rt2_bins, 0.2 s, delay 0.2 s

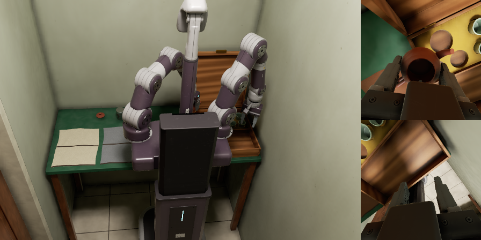R 181 -382 211, -1 1 -100, -50 -87 -1, 51. L 415 -122 145, 21 -14 -97, -57 -82 0, 72. Base. Camera -1055 196 1350, 74 -13 -66, -13 -99 6

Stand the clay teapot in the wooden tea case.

0 128 128 128 128 128 128 116 131 109 108 128 129 122 73 128 128 128
